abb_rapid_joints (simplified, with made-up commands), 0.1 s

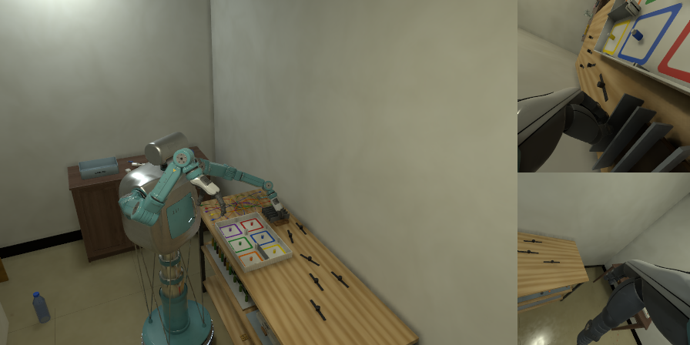R joints 115 31 -50 71 66 -115 30, 505 -258 638, 0 0 -100, 100 0 0, 96, tips 15 -12 123, 21 106 124, 4 106 125. L joints 12 62 -17 53 109 -41 -93, 420 626 49, 20 28 -94, -81 59 0, 0, tips 16 -42 123, 21 -52 125, 5 -53 125. Torso joints 446. Base. Camera 1213 -1214 1406, -41 79 -46, 88 48 3
T_ROB_R: MoveAbsJ [114.7,31.2,-49.7,71.2,65.5,-115.2,29.8], v10, fine, tool0;
T_ROB_R: g_MoveTo 96.0;
T_ROB_R: Set_thumb [15.0,-12.0,123.1];
T_ROB_R: Set_index [21.2,105.6,124.3];
T_ROB_R: Set_middle [4.0,106.3,125.3];
T_ROB_L: MoveAbsJ [12.3,62.2,-17.3,52.7,109.5,-41.3,-93.0], v10, fine, tool0;
T_ROB_L: g_MoveTo 0.0;
T_ROB_L: Set_thumb [15.7,-41.5,123.1];
T_ROB_L: Set_index [21.0,-52.2,124.6];
T_ROB_L: Set_middle [5.4,-53.2,124.9];
Set_torso [445.8];
Set_base [0.0,0.0,0.0];

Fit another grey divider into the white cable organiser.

T_ROB_L: MoveAbsJ [12.3,62.2,-17.3,52.7,109.4,-41.2,-93.0], v10, fine, tool0;
T_ROB_L: Set_thumb [22.5,-83.0,95.7];
T_ROB_L: Set_index [18.1,-23.8,107.7];
T_ROB_L: Set_middle [5.1,-36.7,115.9];
Set_base [0.1,0.0,0.0];
